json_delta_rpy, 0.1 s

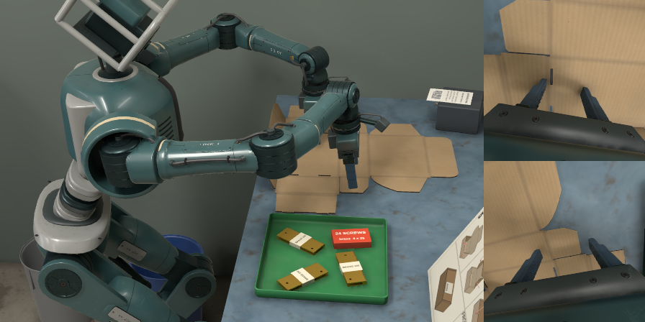R 559 -64 44, 15 2 -99, -21 -98 -5, 90. L 520 186 15, 7 -3 -100, -35 -94 0, 66. Base. Camera 204 -1674 1040, 5 86 -51, 100 -8 -4

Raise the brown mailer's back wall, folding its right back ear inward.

{}
